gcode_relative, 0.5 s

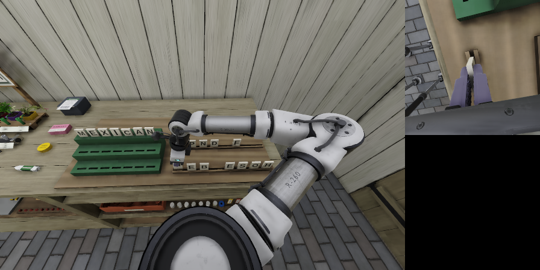R 560 95 88, -1 20 -98, 100 1 -1, 6. Base. Camera 249 -3 595, 67 -2 -74, -3 -100 0

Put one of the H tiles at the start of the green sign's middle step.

G91 G1 X15.7 Y89.4 Z50.8 A0.0 B0.0 C0.0 S0.2
